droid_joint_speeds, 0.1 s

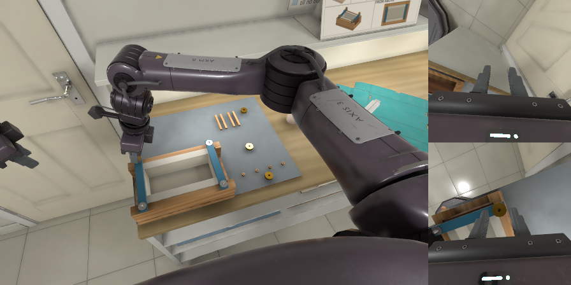R joints 86 4 -90 73 -73 -2 -97, 511 107 145, 7 25 -97, 97 -25 0, 38. L joints 110 63 -111 95 -77 4 63, 528 361 200, 17 0 -99, 85 51 14, 32. Torso joints 814. Base. Head -16 54. Camera 128 -17 655, 56 -17 -81, -28 -96 0

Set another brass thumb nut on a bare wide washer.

[0.18, 0.51, -0.22, 0.64, 0.34, 0.12, 0.41, 0.65, -0.05, 0.00, -0.02, 0.00, 0.06, -0.03, 0.01, 0.71, 0.026, 0.000, 0.000, 0.00, 0.00, 0.00]
